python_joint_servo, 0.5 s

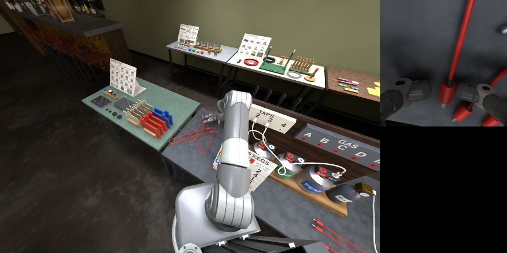R joints 24 68 4 70 -14 33 -93, 740 -262 767, 22 -7 -97, 41 91 3, 28, tips 0 -27 158, 30 128 153, 0 24 160, -30 121 160. Torso joints 805. Base. Camera 14 142 1669, 62 -12 -77, -19 -98 0
arm.servo_j([0.416, 1.181, 0.070, 1.229, -0.238, 0.579, -1.615])
arm.gripper.move(0.028)
arm.move_thumb(0.000, -0.027, 0.158)
arm.move_index(0.030, 0.128, 0.153)
arm.move_middle(0.000, 0.024, 0.160)
arm.move_ring(-0.030, 0.121, 0.160)
torso.move(0.805)
base.move(0.000, 0.000, 0.000)

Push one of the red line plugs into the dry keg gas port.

arm.servo_j([0.387, 1.188, 0.040, 1.229, -0.247, 0.569, -1.586])
arm.gripper.move(0.014)
arm.move_thumb(0.000, -0.021, 0.158)
arm.move_index(0.030, 0.125, 0.157)
arm.move_middle(0.000, 0.016, 0.160)
arm.move_ring(-0.030, 0.125, 0.156)
